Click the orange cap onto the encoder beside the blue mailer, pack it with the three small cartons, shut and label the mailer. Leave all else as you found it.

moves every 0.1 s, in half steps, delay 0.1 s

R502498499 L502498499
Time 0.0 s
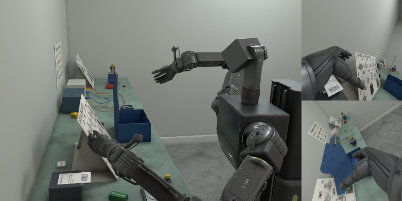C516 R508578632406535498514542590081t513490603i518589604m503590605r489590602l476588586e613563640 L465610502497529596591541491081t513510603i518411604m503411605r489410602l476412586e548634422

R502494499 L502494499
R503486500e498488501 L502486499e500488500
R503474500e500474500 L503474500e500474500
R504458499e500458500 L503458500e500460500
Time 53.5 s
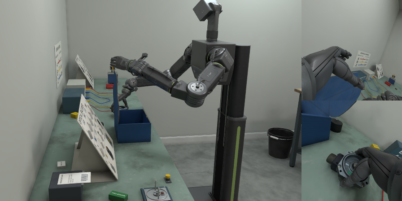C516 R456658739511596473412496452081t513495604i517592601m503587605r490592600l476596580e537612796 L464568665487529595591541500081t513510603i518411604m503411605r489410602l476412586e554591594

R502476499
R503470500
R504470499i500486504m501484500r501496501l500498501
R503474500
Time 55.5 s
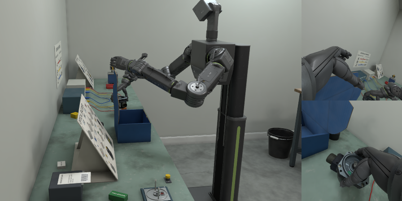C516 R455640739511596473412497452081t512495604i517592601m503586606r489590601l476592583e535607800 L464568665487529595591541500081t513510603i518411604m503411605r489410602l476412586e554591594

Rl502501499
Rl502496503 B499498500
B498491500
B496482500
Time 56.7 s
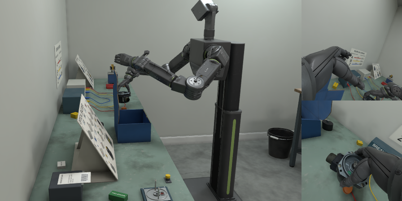C516 R457640774511596473412497452081t513495604i517592602m503586606r489589601l476593582e537607836 L466568701487529595591541500081t513510603i518411604m503411605r489410602l476412586e557591630

B484435501
B484436501
B485439501
B486443501
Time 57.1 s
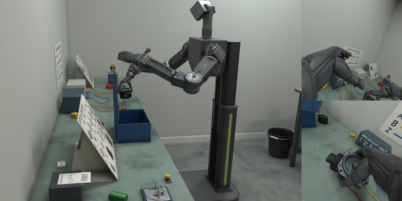C516 R459640803512596473413497452081t513495604i517592602m503586606r489589601l476593582e538607865 L468568730487529595591541501081t513510603i518411604m503411605r489410602l476412586e559591659

Rt495527501r501492502 B487448501
B489455500
B491463500
B493471500
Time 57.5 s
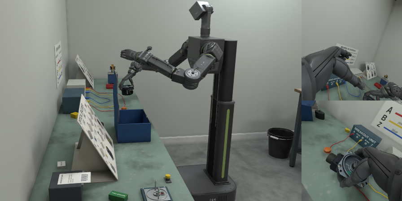C516 R460640827512596473413497451081t512494604i517592602m503586606r489589601l476593582e539607888 L469568754486529595591541501081t513510603i518411604m503411605r489410602l476412586e561591682

B495480501
B498490501
hold
hold
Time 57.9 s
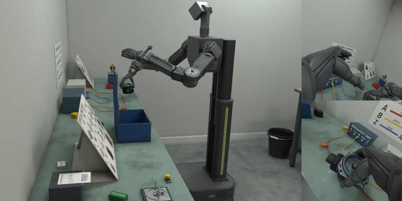C516 R461640836512596473413497451081t512494604i517592602m503586606r489589601l476593582e539607898 L470568763486529595591541501081t513510603i518411604m503411605r489410602l476412586e561591692

hold
hold
Rt495527501m501483500l503499501
hold
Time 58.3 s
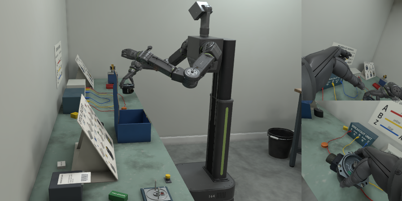C516 R461640835512596473413497451081t512494604i517592602m503586606r490589601l476593582e539607898 L470568762486529595591541501081t513510603i518411604m503411605r489410602l476412586e561591691

hold
Rl502500500
hold
hold
